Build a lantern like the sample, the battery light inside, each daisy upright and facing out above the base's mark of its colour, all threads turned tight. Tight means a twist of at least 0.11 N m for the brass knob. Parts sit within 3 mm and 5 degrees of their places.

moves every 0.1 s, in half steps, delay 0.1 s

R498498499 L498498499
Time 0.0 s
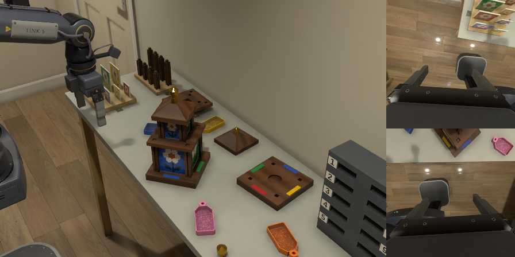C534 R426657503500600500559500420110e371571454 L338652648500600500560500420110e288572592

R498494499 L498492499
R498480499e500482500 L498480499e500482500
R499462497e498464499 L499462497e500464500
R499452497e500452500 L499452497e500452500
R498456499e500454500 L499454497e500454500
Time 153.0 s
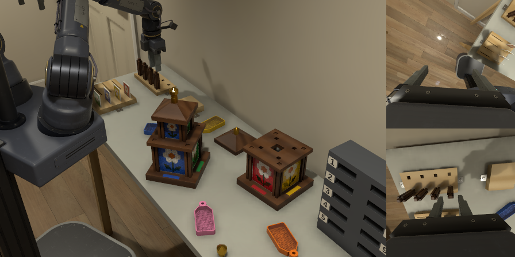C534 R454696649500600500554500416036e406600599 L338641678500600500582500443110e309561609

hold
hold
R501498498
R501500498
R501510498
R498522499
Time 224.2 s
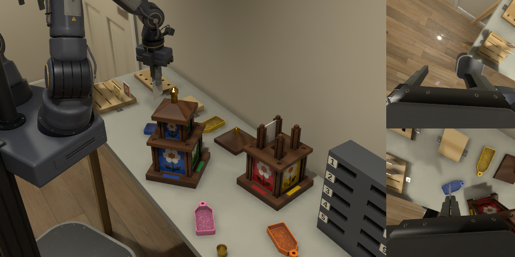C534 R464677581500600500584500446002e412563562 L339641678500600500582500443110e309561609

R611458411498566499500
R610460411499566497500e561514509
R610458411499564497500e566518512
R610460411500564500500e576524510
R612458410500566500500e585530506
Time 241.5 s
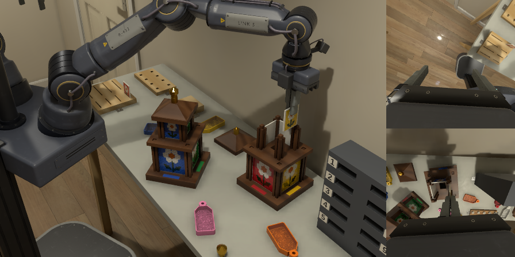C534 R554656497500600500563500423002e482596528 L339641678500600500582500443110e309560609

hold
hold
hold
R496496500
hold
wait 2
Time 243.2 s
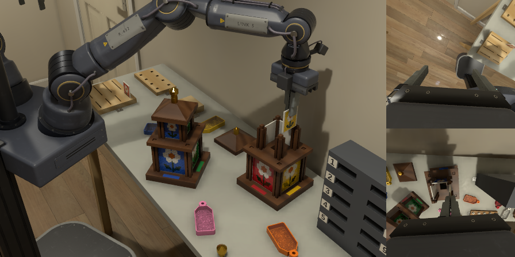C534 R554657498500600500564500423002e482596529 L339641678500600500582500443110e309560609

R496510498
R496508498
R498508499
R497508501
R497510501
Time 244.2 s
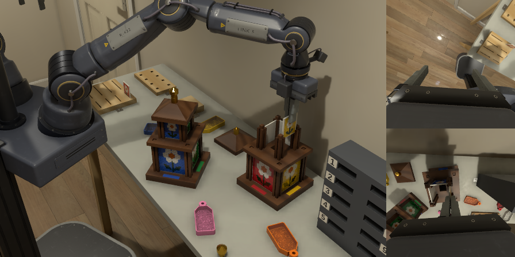C534 R554662498500600500564500423002e483597530 L339641678500600500582500443110e309560609

R496534500
R497550501
R498552499e511522513
R498542499
R498530499
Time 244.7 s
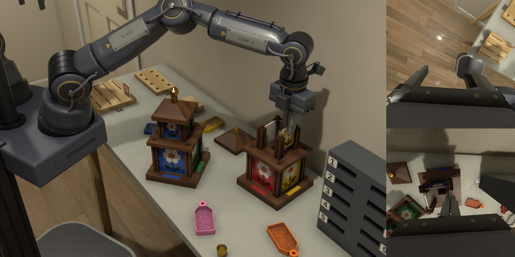C534 R554673498500600500564500423002e485601532 L339641678500600500582500443110e309560609

R498518499
R496512498
R497506501
hold
hold
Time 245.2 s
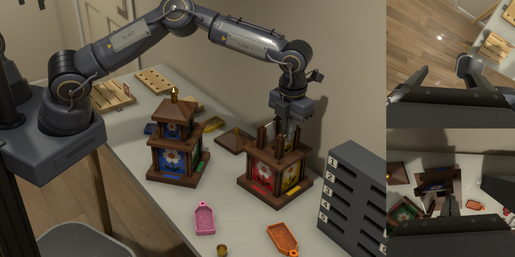C534 R554676498500600500564500423002e485602532 L339641678500600500582500443110e309560609

R498502499500500500514
hold
hold
hold
hold
hold
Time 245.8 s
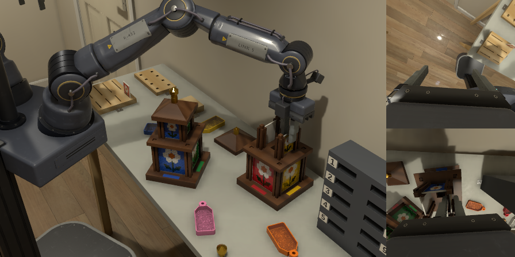C534 R554677498500600500564500423016e485602532 L339641678500600500582500443110e309560609

hold
hold
R497474501
R495450502
R486420511500496500500
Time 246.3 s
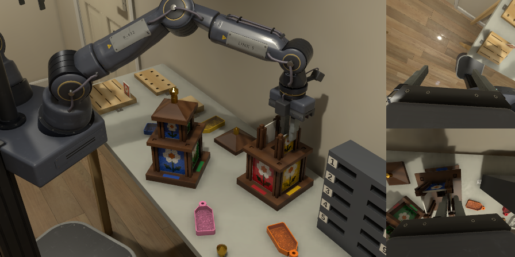C534 R554674498500600500564500423016e485601532 L339641678500600500582500443110e309560609

R473410526500490500510
R444434559500482500500
R417478585500474500500e426418565
R403508600500470500500
R403520600499470502500
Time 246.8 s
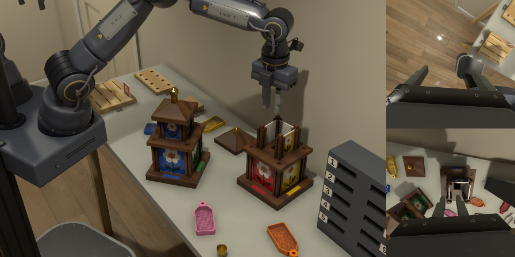C534 R539661515501600500576499435026e469581542 L339641678500600500582500443110e309561609

R403524600499470502500
R403526600499470502500e421448531
R402524602500468500500e424456526
R402524602500468500500e428464521
R402524602502470501500e433470517
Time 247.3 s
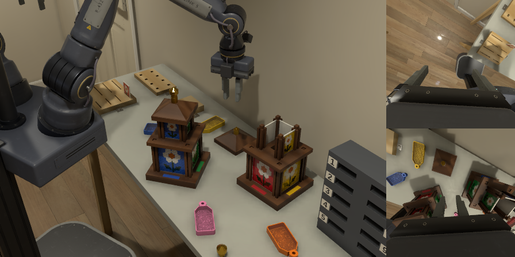C534 R517667538501600500590499456026e452570548 L339641678500600500582500443110e309560609

R401524604501470503500
R404524601499470502500
R405524600500468500500
R403524600502468501500e447492529
R403524600502470501500
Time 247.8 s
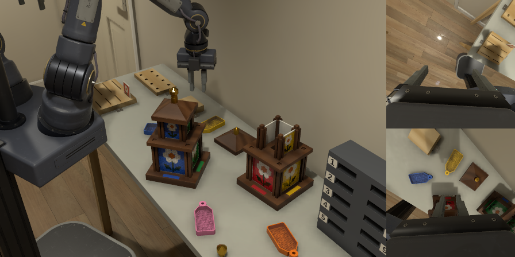C534 R493674564501600500598499482026e436564553 L339641678500600500582500443110e309560609

R402526602500470500500
R404526603500468500500
R405524600499468502500e453512543
R404524601501468503500e451516547
R405524600502470501500
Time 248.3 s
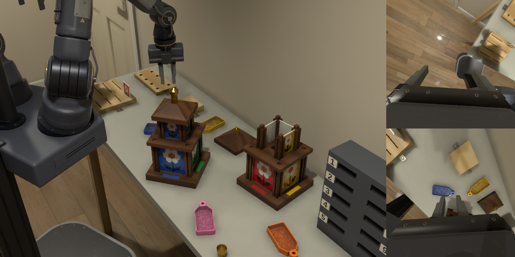C534 R466681593500600499599500512026e420565565 L339641678500600500582500443110e309561609

R404524601502470501500
R405524600502470501500
R404524601502470501500e450532548
R406524598502470501500e447536549
R406526598502470501500
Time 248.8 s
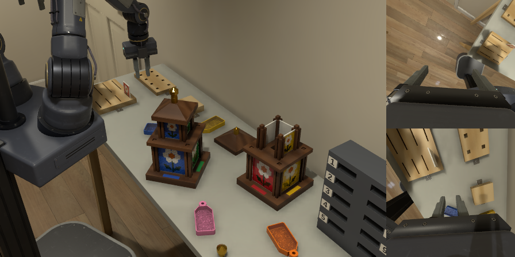C534 R444687617500600499593500536026e410571575 L339641678500600500582500443110e309561609

R415532589502472501500
R432538570500478500500
R460542542500486500500
R484542519
R499536502
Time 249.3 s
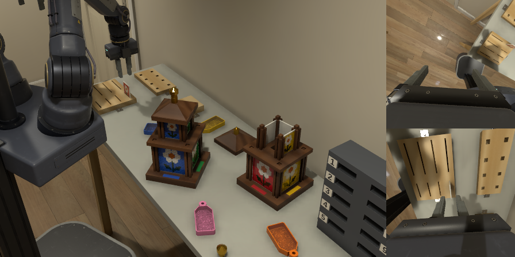C534 R427697635501600499585500553026e401581586 L338641678500600500582500443110e309560609

R501528498502500501500
R501516498
hold
hold
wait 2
R502498496
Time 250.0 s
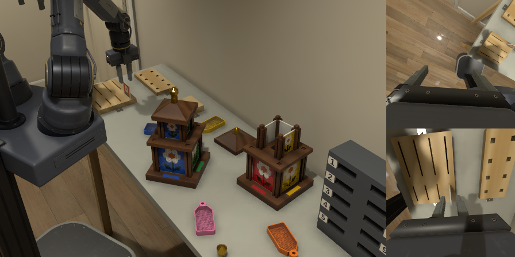C534 R427702636500600500585500553026e402585589 L338641678500600500582500443110e309560609

R503498495
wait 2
R501500498
hold
R501502498
R500512496502500501500e496510507
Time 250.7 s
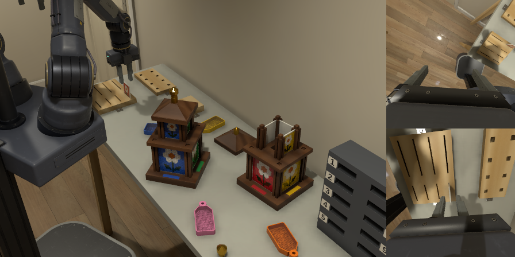C534 R427702635500600500585500553026e402585589 L338641678500600500582500443110e309560609

R500524496
R500532496
R499530497
hold
R502506496
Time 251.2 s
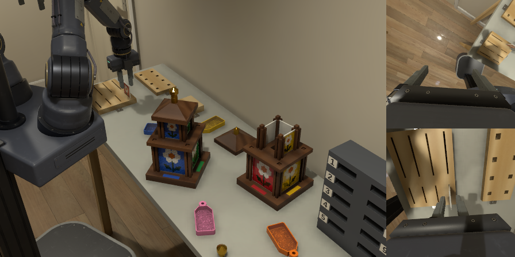C534 R427708635500600500585500553026e403588592 L338641678500600500582500443110e309561609

hold
R501500498500500500474
R499498497
hold
hold
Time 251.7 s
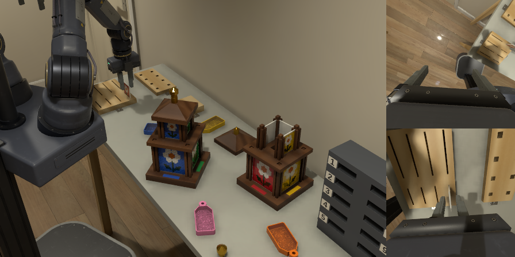C534 R427709635500600500585500553026e403589592 L338641678500600500582500443110e309560609

hold
hold
hold
hold
R503476499
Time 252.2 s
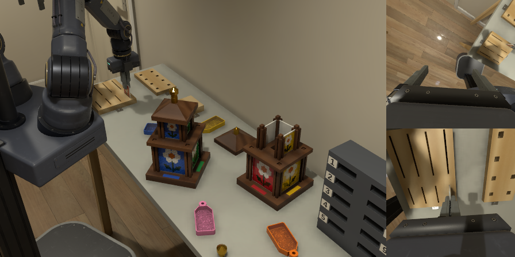C534 R427709635500600500585500553002e403588592 L338641678500600500582500443110e309561609

R505454496
R522434475
R542426450501498498500
R563436422
R581450405500496500500e549444440
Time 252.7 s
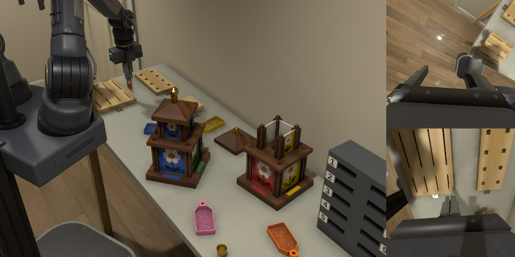C534 R434694626500600501584500554002e407576582 L338641678500600500582500443110e309560609

R588458395e555452438
R590458391500496500500e555454434
R587460394
R589460393498498499500
R591460394498498499500
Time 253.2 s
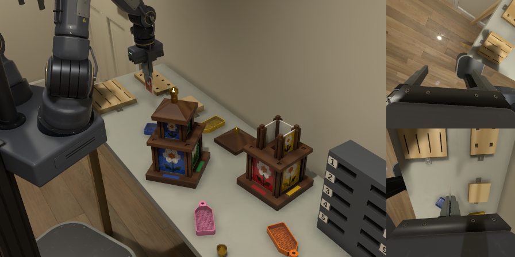C534 R454685603500600501583500556002e418567568 L338641678500600500582500443110e309560609

R589458393500496500500e546474425
R589458393500496500500e539480425
R588458397498496499500
R591458394
R588460397498498499500
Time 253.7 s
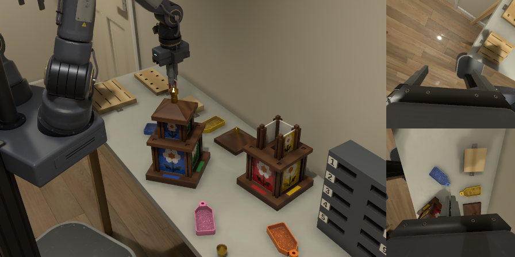C534 R477674576500600501581500559002e430560548 L339641678500600500582500443110e309561609

R588460395500496500500e530498443
R588458395e526502455
R588458397498496499500e526504466
R588458397e530508477
R588460395500498500500e536512487
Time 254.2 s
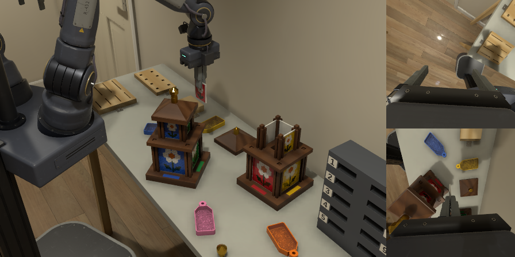C534 R502663547499600500579500561002e439560532 L339641678500600500582500443110e309561609

R588460395500498500500e542518497
R588460395501496498500e549522505
R588458395
R588458395498496499500
R586460396498496499500
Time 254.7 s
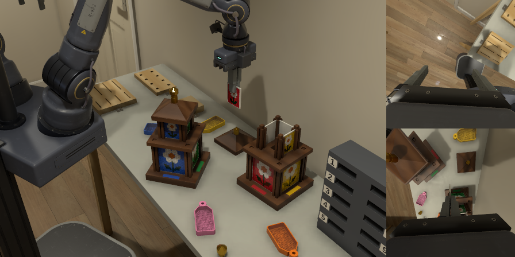C534 R523653523499600501578500563002e449565532 L339641678500600500582500443110e309560609

R584462399
R580466402501498498500
R558494427
R537522450e548546489
R516534477
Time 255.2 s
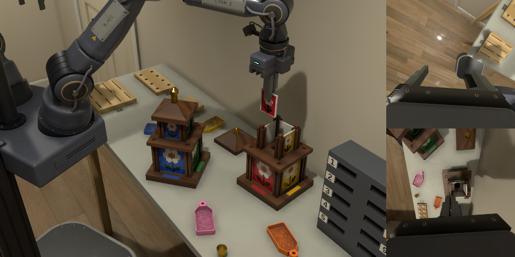C534 R542649500499600501576500565002e470580528 L339641678500600500582500443110e309561609

R505532491
R498526499
R497524501
R497514501500498500500
R498504499
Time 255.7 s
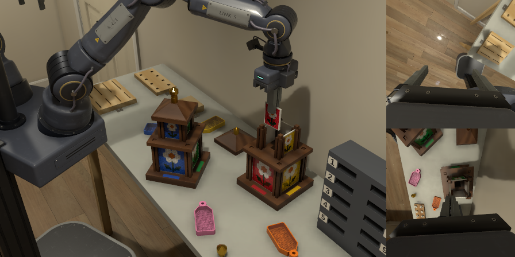C534 R543656499500600500576500565002e472582528 L339641678500600500582500443110e309561609

hold
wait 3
R496498500
hold
R496496500
hold
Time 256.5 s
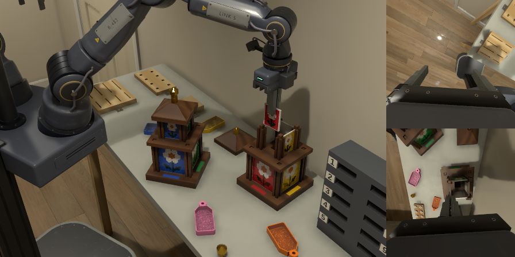C534 R543656499500600500576500566002e472582528 L339641678500600500582500443110e309561609

R496498500
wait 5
R499498497
R499500497498502499500
R499504497
R498508499
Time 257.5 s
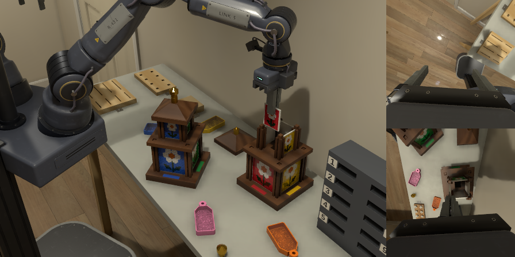C534 R543656499500600500576500565002e472582529 L339641678500600500582500443110e309561609

R499510497
R498510499
R498508499
R498508499
R498508499
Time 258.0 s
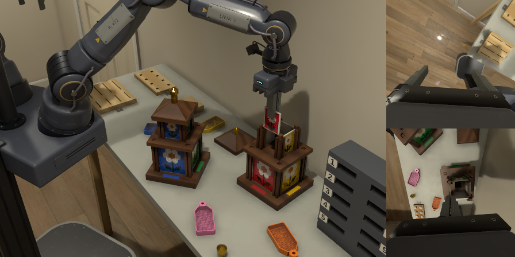C534 R543659499500600500576500565002e473583529 L339641678500600500582500443110e309561609

R496510498
R496510498
R498510499
R498506499
R498502499
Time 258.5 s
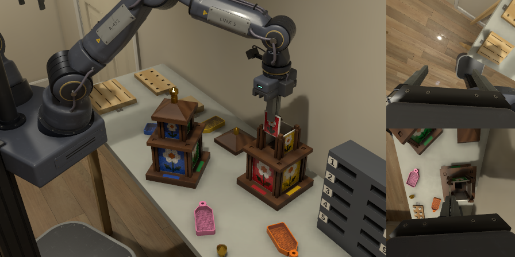C534 R543662499500600500576500565002e473584529 L339641678500600500582500443110e309561609

hold
hold
R498516499
R498534499
R496550500
